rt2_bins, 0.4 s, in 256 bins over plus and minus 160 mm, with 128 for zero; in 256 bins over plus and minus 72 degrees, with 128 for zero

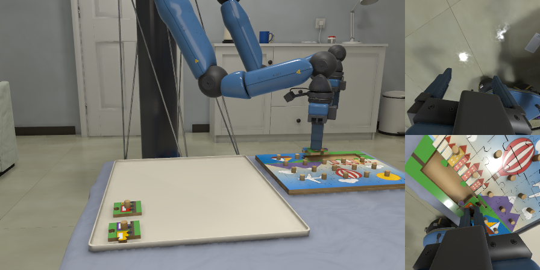R 560 -139 52, 0 0 -100, 17 -99 0, 11. L 473 428 72, 0 0 -100, 0 -100 0, 94. Base. Camera 811 -1152 322, -51 82 -24, 85 53 0

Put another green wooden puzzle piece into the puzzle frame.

0 128 128 126 128 128 128 254 128 128 128 128 128 128 0 128 128 128
